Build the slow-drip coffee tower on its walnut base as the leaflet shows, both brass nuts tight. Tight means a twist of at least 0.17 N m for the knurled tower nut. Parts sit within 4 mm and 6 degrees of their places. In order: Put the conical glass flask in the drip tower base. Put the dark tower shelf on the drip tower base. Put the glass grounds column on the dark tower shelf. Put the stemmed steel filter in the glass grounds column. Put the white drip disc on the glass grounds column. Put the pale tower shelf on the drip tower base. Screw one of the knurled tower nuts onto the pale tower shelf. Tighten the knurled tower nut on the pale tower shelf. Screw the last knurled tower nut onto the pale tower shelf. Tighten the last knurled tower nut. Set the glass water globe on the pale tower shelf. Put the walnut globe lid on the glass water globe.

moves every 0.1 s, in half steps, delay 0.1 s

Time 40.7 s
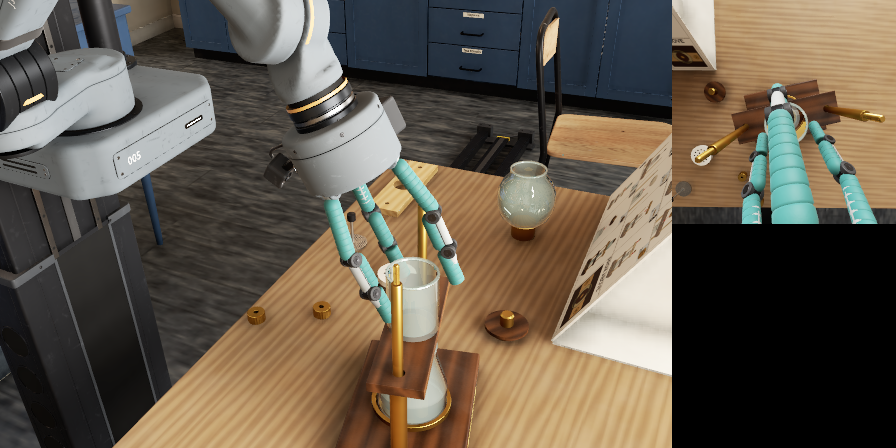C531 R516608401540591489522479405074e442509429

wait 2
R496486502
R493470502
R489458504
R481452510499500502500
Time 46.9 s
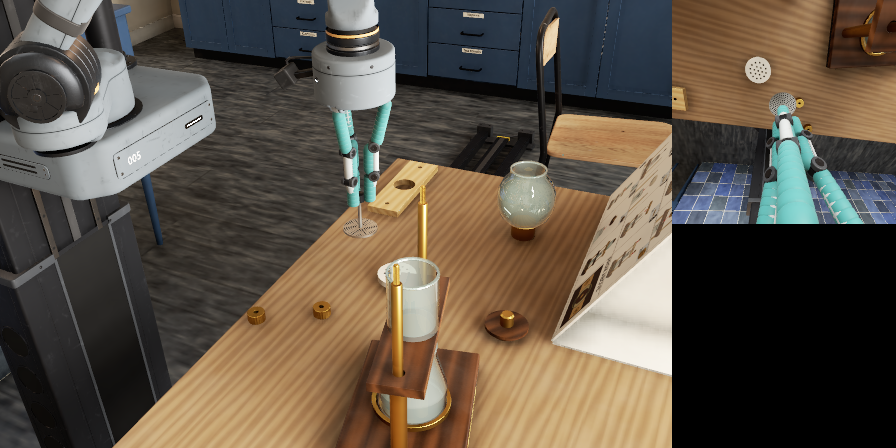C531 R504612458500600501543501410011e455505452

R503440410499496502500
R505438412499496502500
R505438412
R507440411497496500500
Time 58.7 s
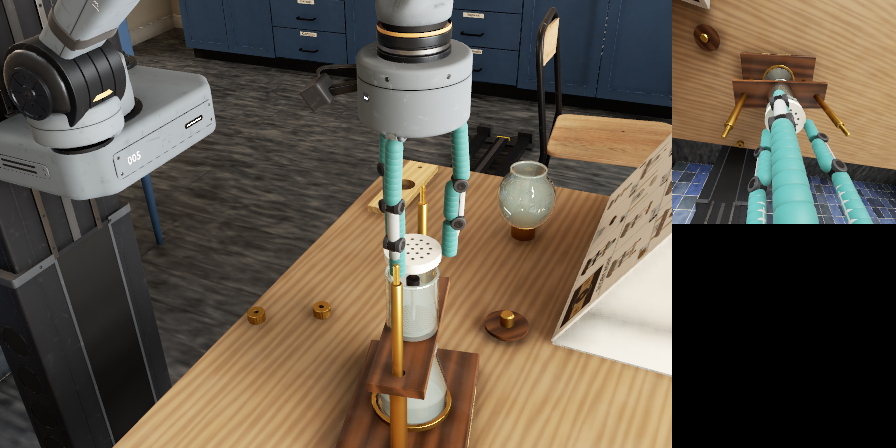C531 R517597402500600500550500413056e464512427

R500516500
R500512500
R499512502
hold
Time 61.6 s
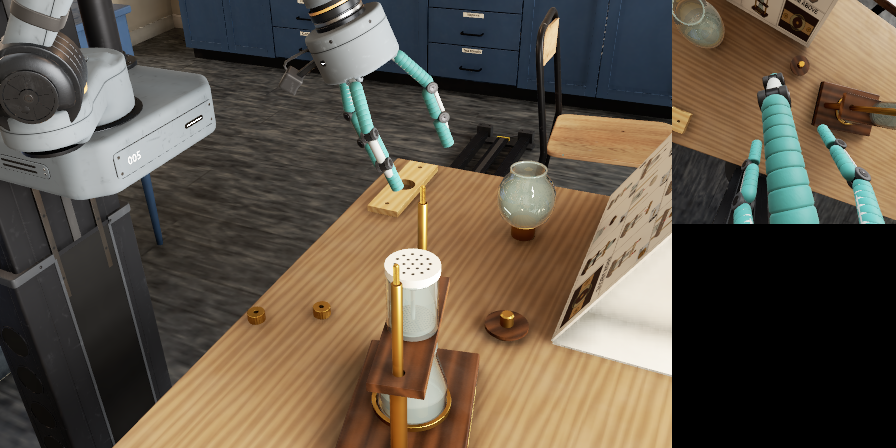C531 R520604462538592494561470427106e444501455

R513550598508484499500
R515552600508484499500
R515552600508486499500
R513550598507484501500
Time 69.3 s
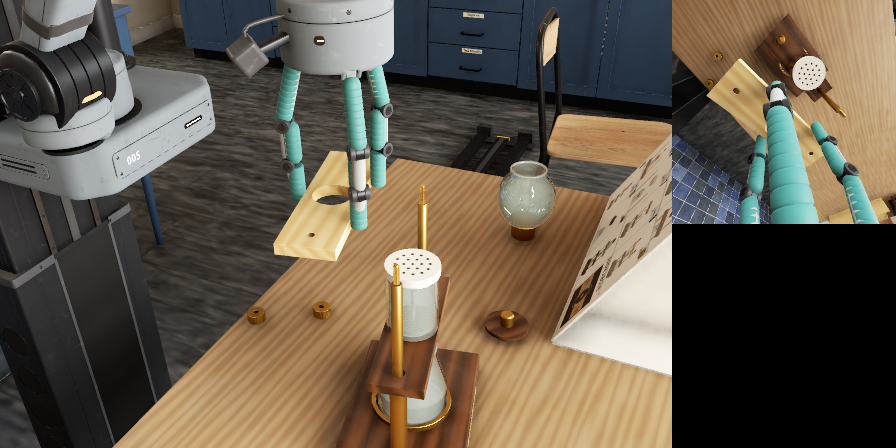C531 R501583406500600500596500473080e448502432

R571504482
R567506483
R552508489
R535510493498498499500
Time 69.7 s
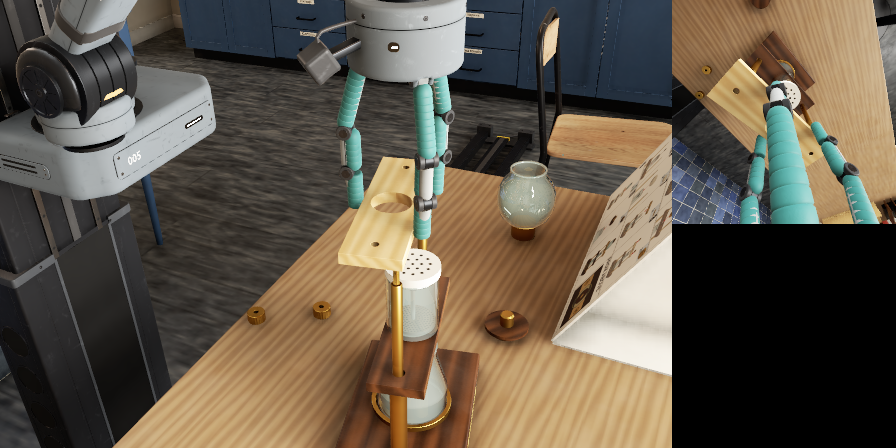C531 R516584402500600501596501474080e462508429

R518510494
R505510497
R500512500
R500512500
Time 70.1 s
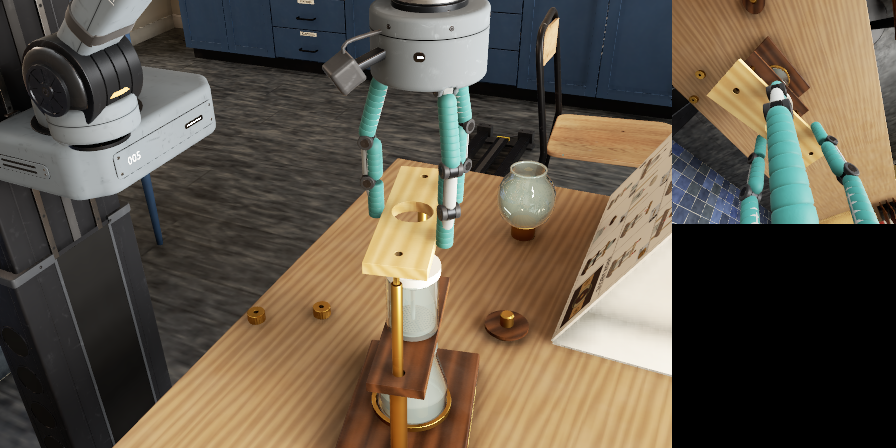C531 R519586401500600499597500475080e467511428

R500512500
hold
hold
R500506500
R500504500
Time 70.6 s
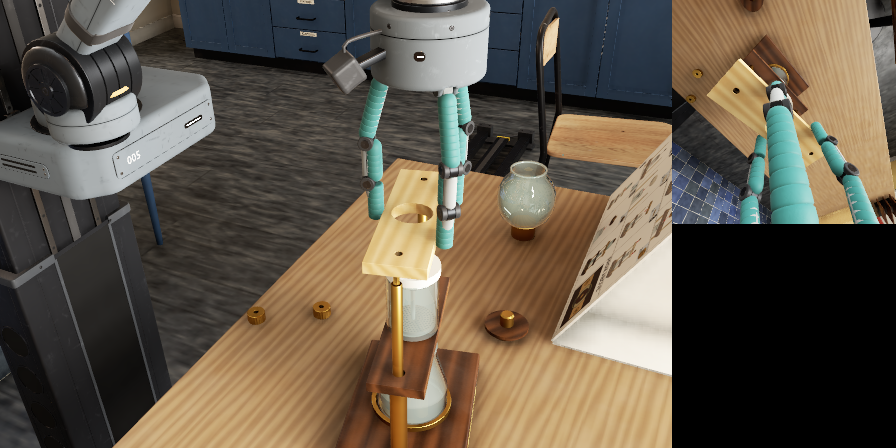C531 R519587401500600498597500475080e467511429

R501502498
R504504498
hold
R504504501
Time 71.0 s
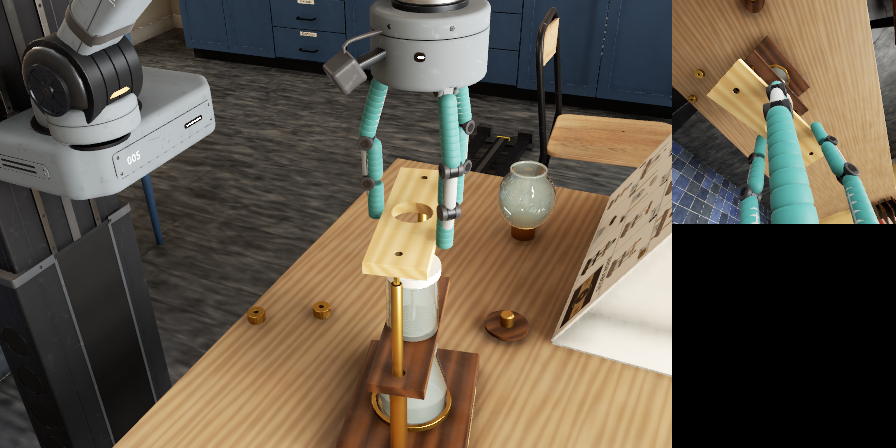C531 R519587401500600499597500475080e468511428

R503504503
R502504504
R499504504
hold
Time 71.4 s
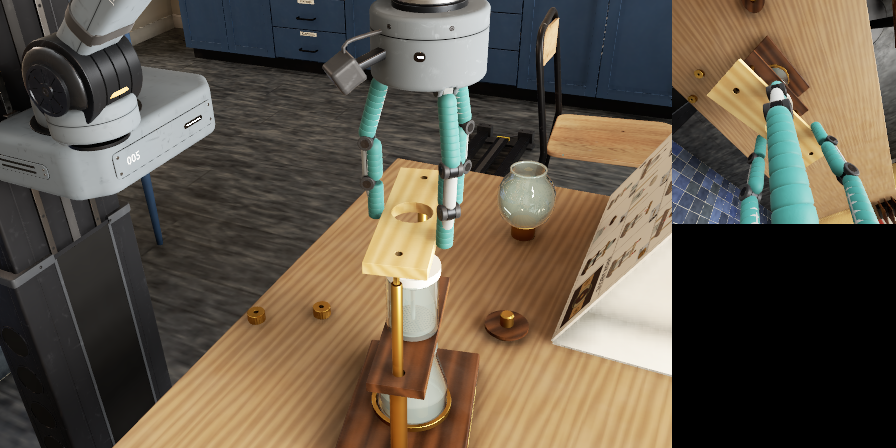C531 R519587401500600499597500475080e467511429

R497504503
R496504502
R496504499
R497504497
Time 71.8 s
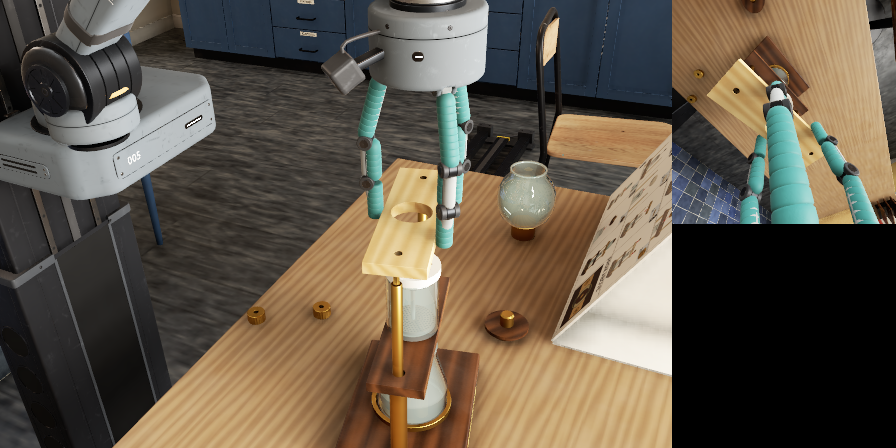C531 R519587401500600499597500475080e467510429

R500500494
hold
R503500497
R505500497
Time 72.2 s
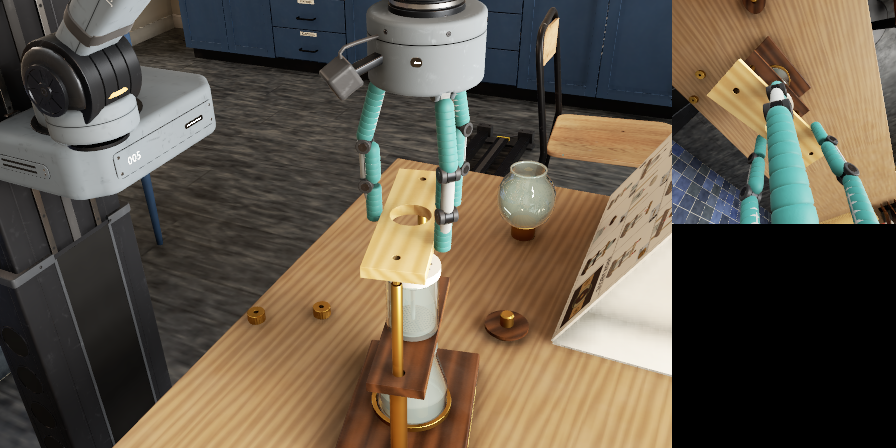C531 R519587401500600500597500474080e467511428

R506500500
hold
R504500501
R502500501e493502499
Re494502498
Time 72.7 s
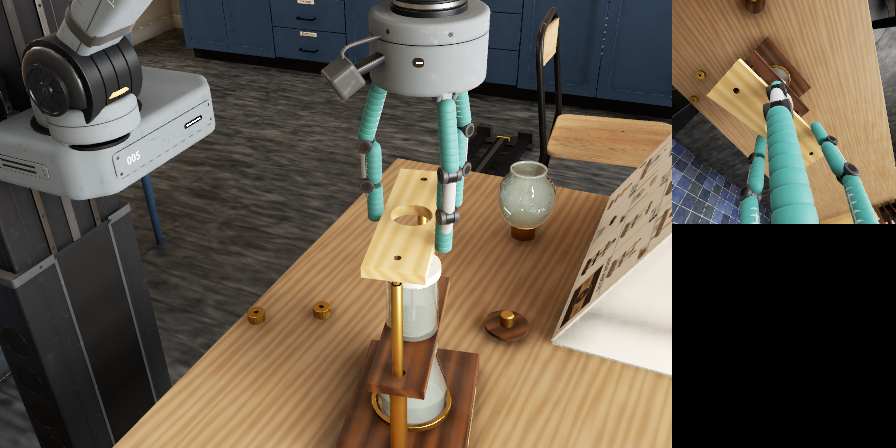C531 R519587401500600500597500474080e467511428

hold
hold
hold
R502504501
R502506501
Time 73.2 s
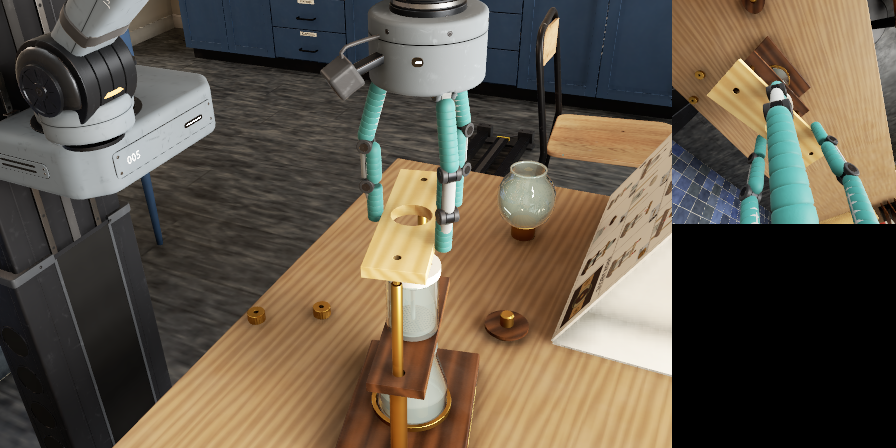C531 R519587401500600500597500474080e467512427

hold
R501502498
hold
hold
R503510500
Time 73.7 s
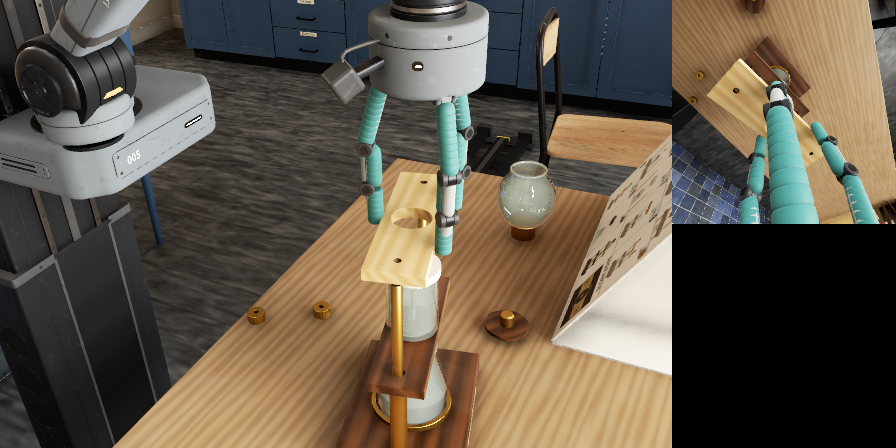C531 R519588401500600500597500474080e467512427

R503520500
R503520500
R501516498
hold
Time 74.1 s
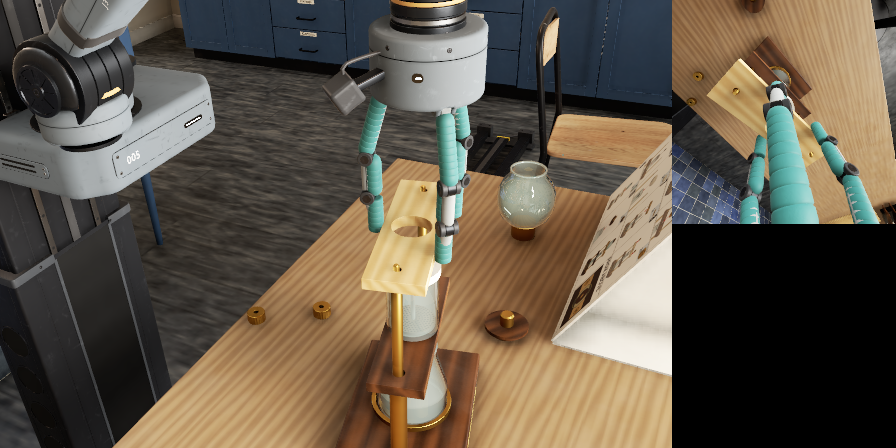C531 R519591401500600500597500474080e467512427

hold
R501506498500500500520
hold
hold
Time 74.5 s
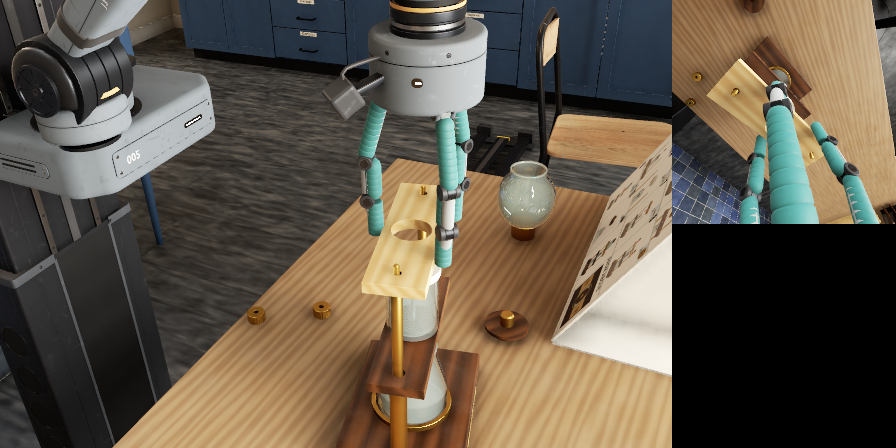C531 R519592401500600500597500474083e467512427

R500500500
hold
hold
hold
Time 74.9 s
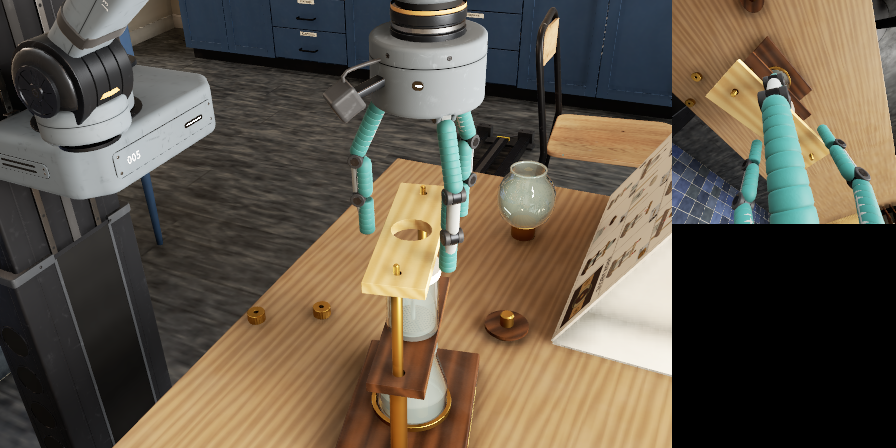C531 R519592401500600500597500474101e467513427

hold
R500486500
R497470503
R484456510497498497500
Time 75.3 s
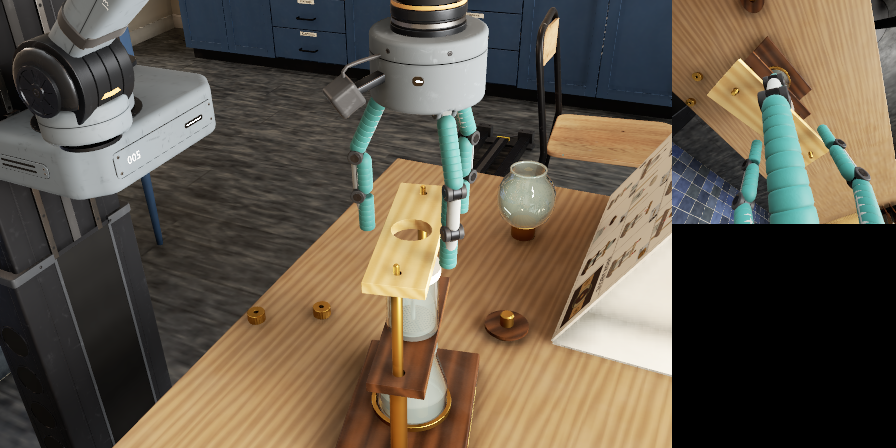C531 R519590401500600500597500474101e467512427

R465452520495494496500
R438464536494492492500
R420484550492490491500
R415512559492490491500
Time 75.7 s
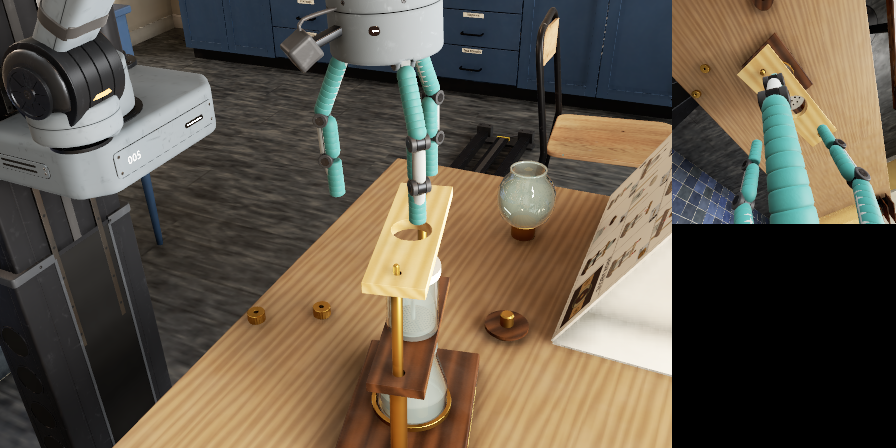C531 R510582407505600496597494478101e455504432

R423538563492490493460
R434560559492490493460
R442572556494490495460
R444580553497490497460
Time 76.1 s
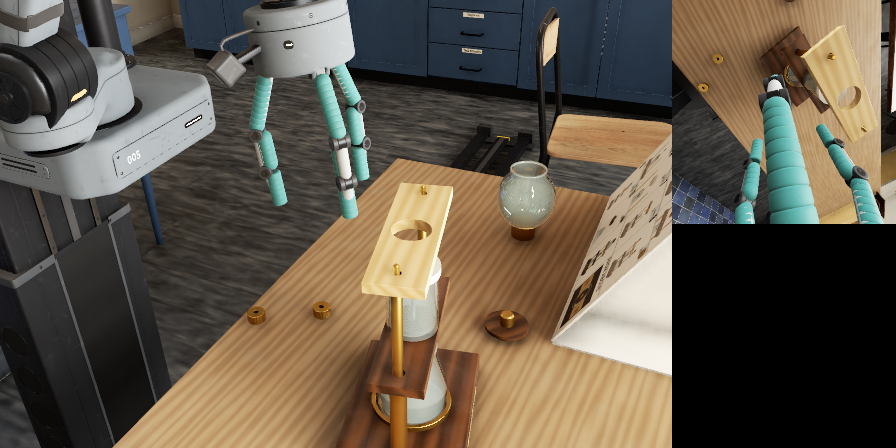C531 R494592420513599489598486487094e434496441

R447584552500490500460
R451586551505490504467
R454586550505488507500e525514505
R454588550506488508500e533522505
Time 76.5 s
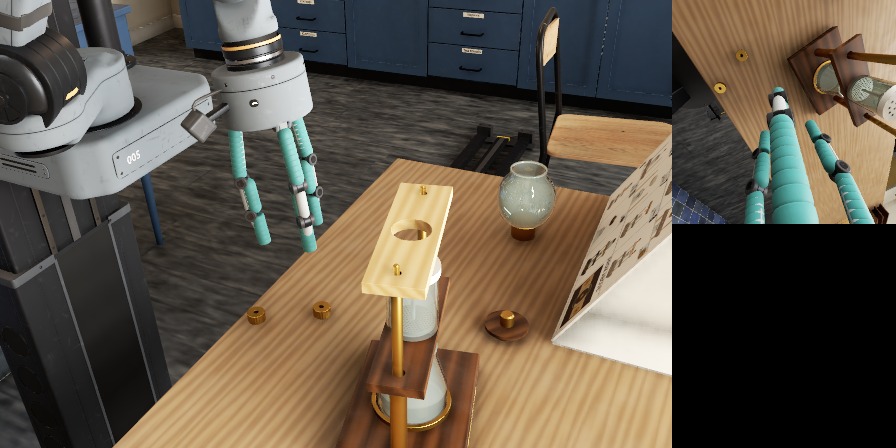C531 R483610431513599489599486494059e431496444

R452586553509490511500e542528507
R452584553509490511500
R453584555509490511500e541544517
R452580553509494511500e536552520
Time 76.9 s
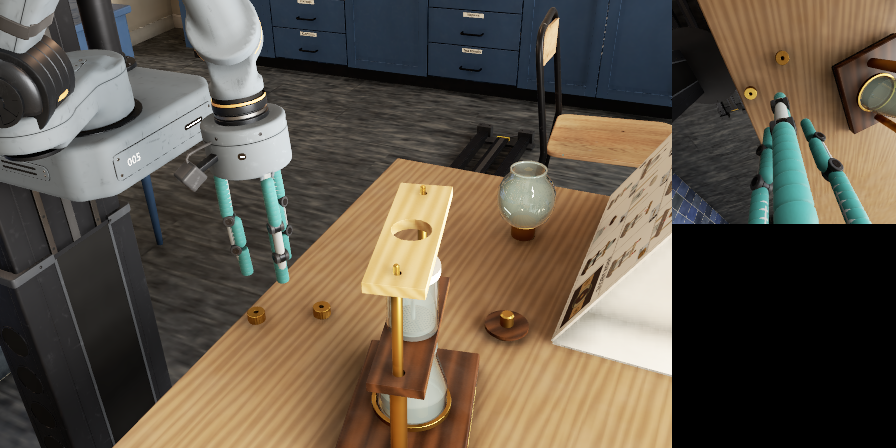C531 R473629442506600495600494501049e440502446

R451572548509498511500e534550519
R469556534e530540515
R486538517
R495518506504500501500
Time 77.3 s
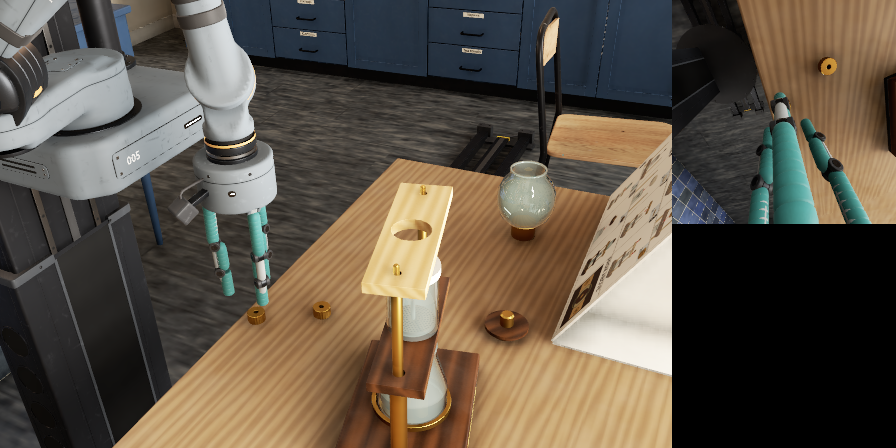C531 R465643451501600499600499503049e447512450

hold
hold
hold
hold
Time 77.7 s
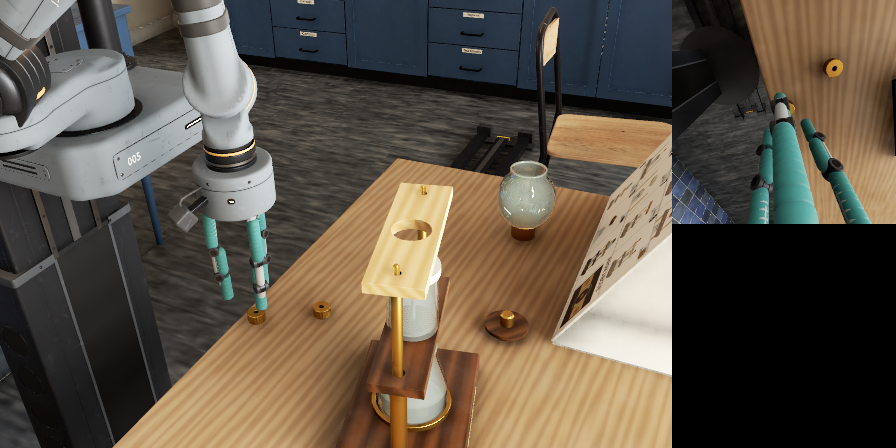C531 R464645451500600501600500503049e449514450

hold
R501508498
R505520497
R507530495
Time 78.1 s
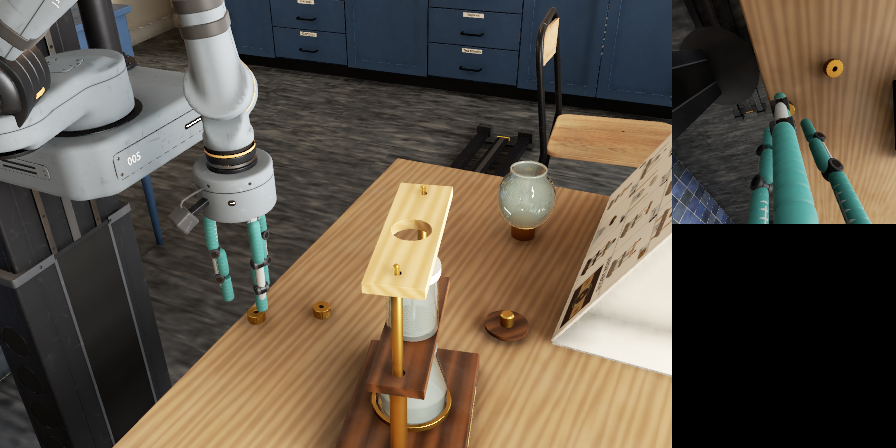C531 R465646451500600501600500503049e450514450

R504534495e507534501
R500530497e500530500
R498520499498500499500e504520501
hold
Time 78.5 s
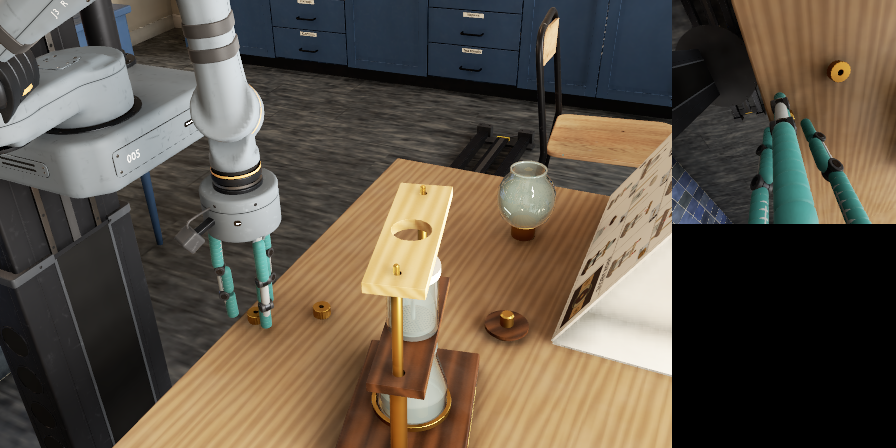C531 R465652450500600500600500503049e452521450

R503502500
hold
R499500502500500500465
hold
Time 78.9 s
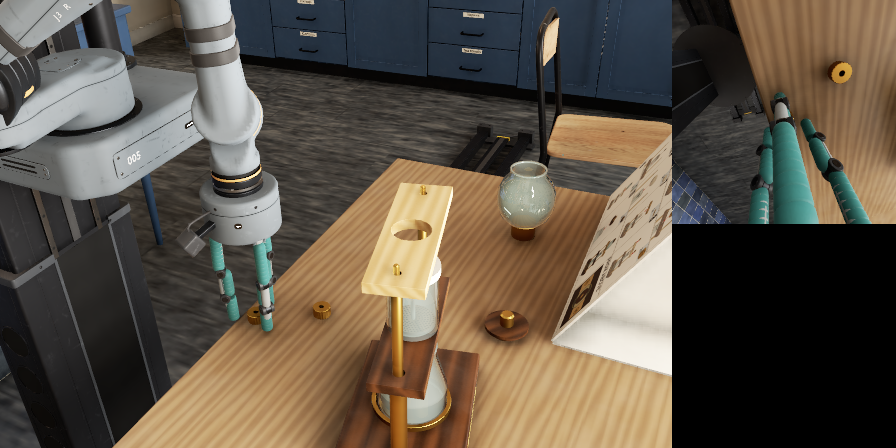C531 R465653450500600500600500503049e453522450

hold
hold
hold
hold
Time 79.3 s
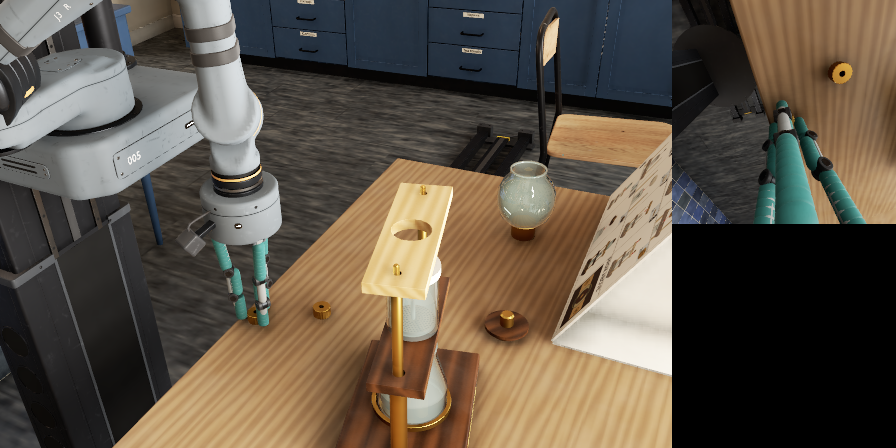C531 R465653450500600500600500503024e453522450

hold
hold
hold
hold
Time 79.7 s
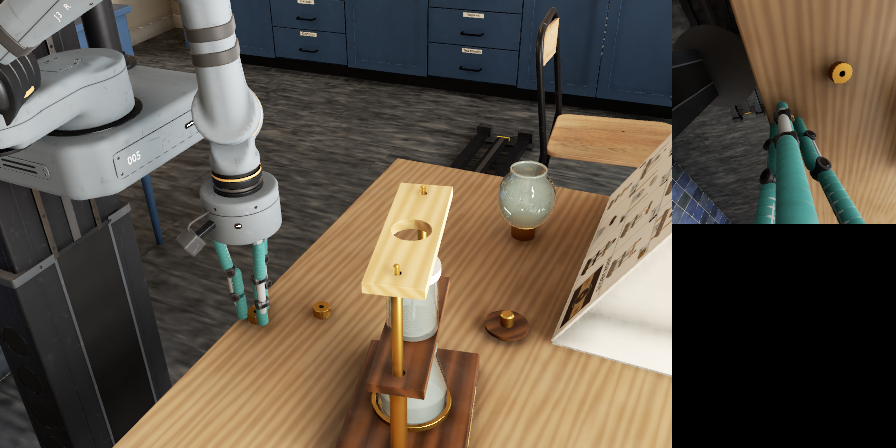C531 R465653450500600500600500503022e453522450

hold
hold
R501486498
R503472497
R510456485
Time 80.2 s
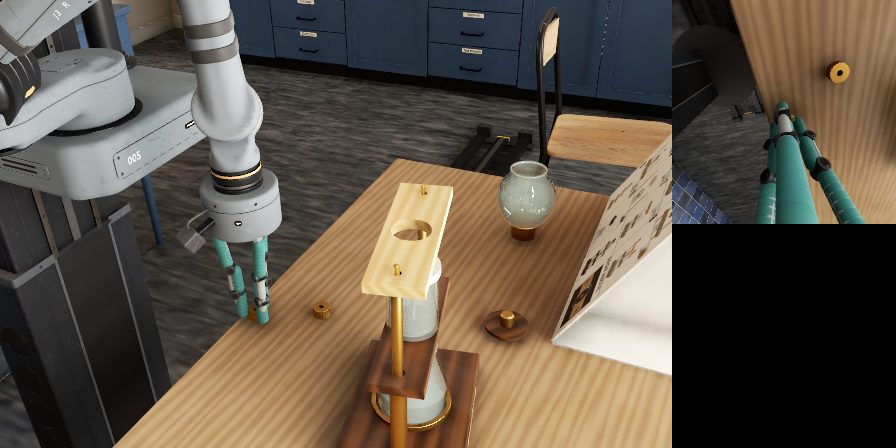C531 R466651450500600500600500503022e452521450

R522444471500502500500
R533432455499504502500
R543426444499504502500
R544424440499506502500
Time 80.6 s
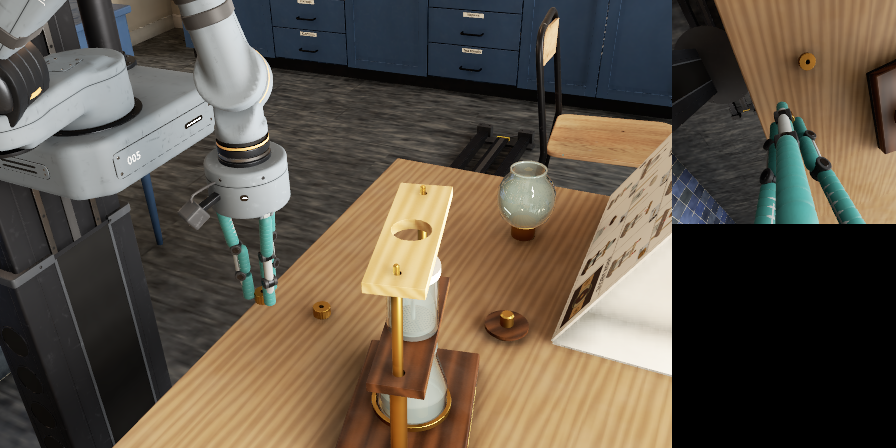C531 R471638443500600500600500501022e447512446

R544424440
R542422439498504499500
R542420439497506500500
R541418440499506502500
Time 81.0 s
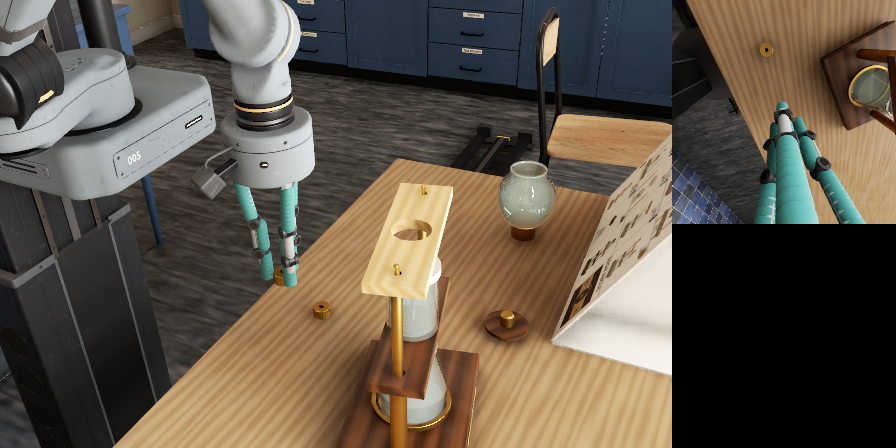C531 R480621430501600501600499498022e441505439

R539420442499506502500
R539420439499506502500
R538420438497506500500
R539420439498504499500
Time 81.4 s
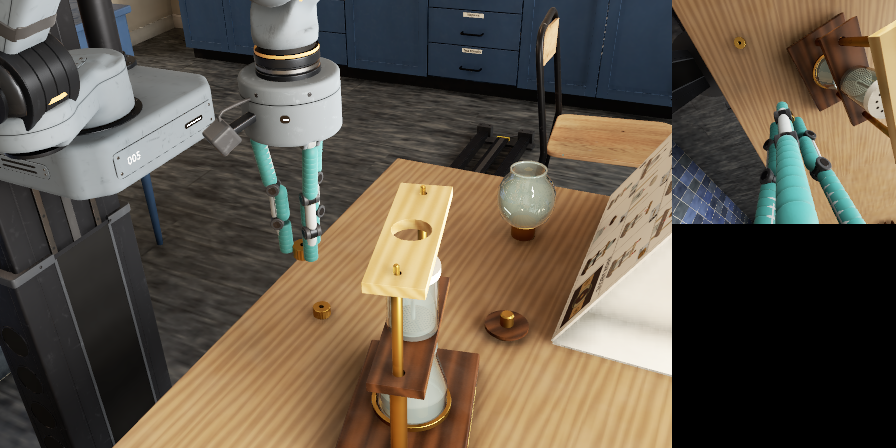C531 R488603417500600501600500493022e439502435

R539422439500504500500
R543426434499506502500
R547432430497506500500
R550440427
